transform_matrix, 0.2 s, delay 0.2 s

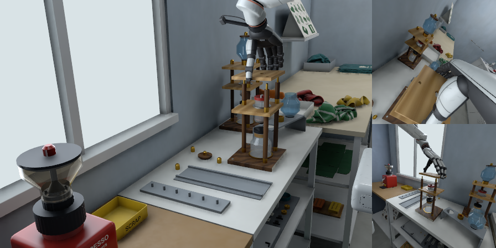R 572 -173 345, 0 0 -100, 0 -100 0, 136, tips 22 -30 167, 30 157 173, 6 156 175, -18 155 170, -39 147 146. Base. Camera 121 1099 593, 50 -81 -31, -86 -51 -5
matrix: 1.000 -0.004 0.001 0.572 -0.004 -1.000 0.004 -0.173 0.001 -0.004 -1.000 0.345; gripper: 0.136; thumb: 0.022 -0.030 0.167; index: 0.030 0.157 0.173; middle: 0.006 0.156 0.175; ring: -0.018 0.155 0.170; little: -0.039 0.147 0.146
base: 0.000 0.000 0.000

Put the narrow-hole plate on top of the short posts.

matrix: 1.000 -0.006 0.000 0.573 -0.006 -1.000 -0.004 -0.172 0.000 0.004 -1.000 0.343; thumb: 0.019 -0.018 0.170; index: 0.030 0.138 0.179; middle: 0.006 0.148 0.176; ring: -0.017 0.146 0.173
